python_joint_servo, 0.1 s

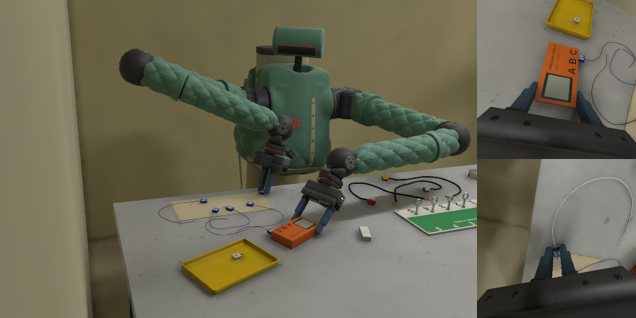R joints -48 124 47 141 83 -82 133, 542 -297 16, 20 -28 -94, 82 58 0, 15. L joints 89 16 -91 96 -110 48 27, 805 -262 21, 34 -61 -72, -87 -49 0, 70. Torso joints 463. Camera 1794 -761 592, -90 27 -34, 27 96 4
right.servo_j([-0.839, 2.162, 0.813, 2.455, 1.455, -1.436, 2.319])
right.gripper.move(0.015)
left.servo_j([1.561, 0.273, -1.587, 1.669, -1.911, 0.832, 0.471])
left.gripper.move(0.070)
torso.move(0.463)

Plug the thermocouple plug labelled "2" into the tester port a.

right.servo_j([-0.831, 2.161, 0.816, 2.454, 1.464, -1.440, 2.314])
right.gripper.move(0.000)
left.servo_j([1.562, 0.273, -1.587, 1.668, -1.906, 0.834, 0.469])
left.gripper.move(0.060)
